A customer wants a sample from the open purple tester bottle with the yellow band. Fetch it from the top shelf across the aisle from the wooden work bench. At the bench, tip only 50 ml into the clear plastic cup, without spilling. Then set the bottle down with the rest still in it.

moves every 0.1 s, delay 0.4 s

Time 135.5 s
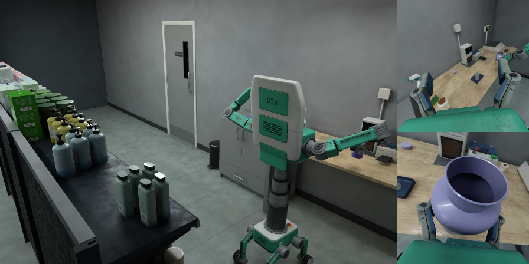C521 R818742779569550553561500421084e785670678 L684645889599514490491493401116e575701892

R497503527490499492500
R497503533488499490500
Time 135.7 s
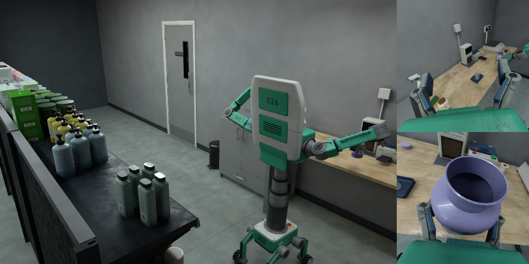C521 R818742780569550552561498421084e785669680 L684645889599514490491493401116e575701892

R498503537487498489500
R498504539487498489500
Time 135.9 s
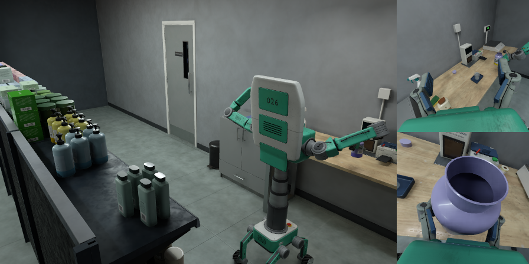C521 R818743784571549550562491422084e786668687 L684645889599514490491493401116e575701892

R497504540486498489500
R497503539486498488500
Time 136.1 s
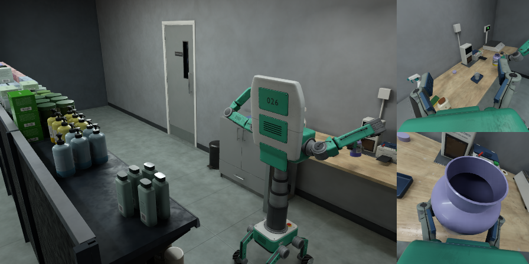C521 R817744791574549546561480423084e785666699 L684645889599514490491493401116e575701892

R497503539486498488500
R497504538486498488500
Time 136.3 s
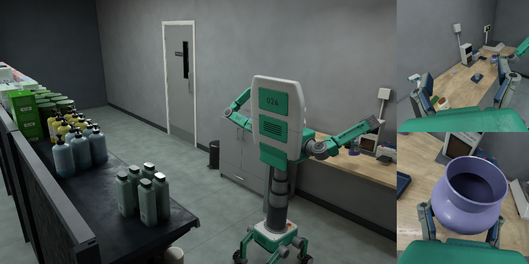C521 R817746800577547543560468427084e783665712 L684645889599514490491493401116e575701892

R496504536486498489500
R496503533486498488500
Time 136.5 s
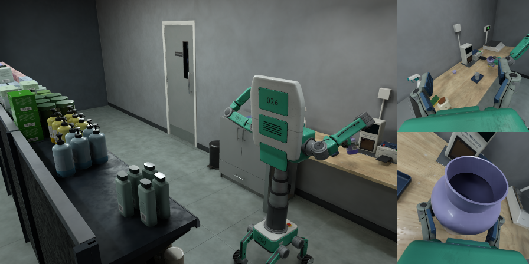C521 R817747808580544539558456431084e779665724 L684645889599514490491493401116e575701892

R495502528487499488500
R494502523487500488500
